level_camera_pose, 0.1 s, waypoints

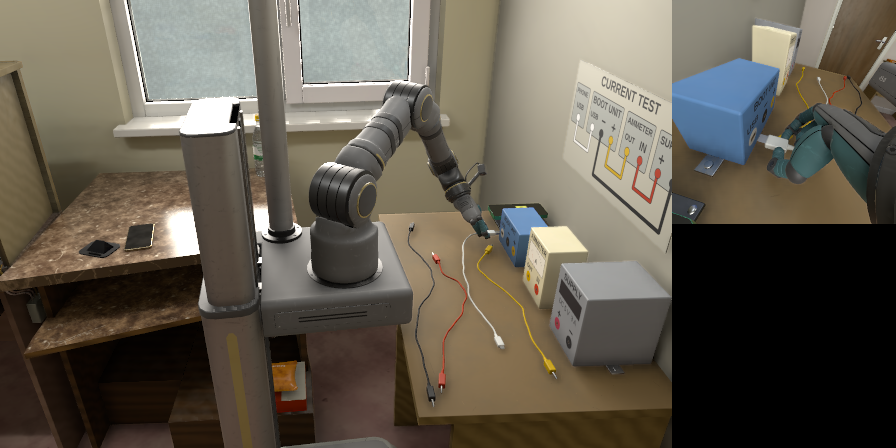R 359 667 1179, 55 83 -9, -13 -2 -99, 6, tips 15 25 90, 15 51 92, 5 38 53. Base. Camera 693, -1 47 88, 100 3 0
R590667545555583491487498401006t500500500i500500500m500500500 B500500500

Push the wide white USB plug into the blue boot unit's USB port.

R591667544554584491487498401000t500505498i501496498m500499501
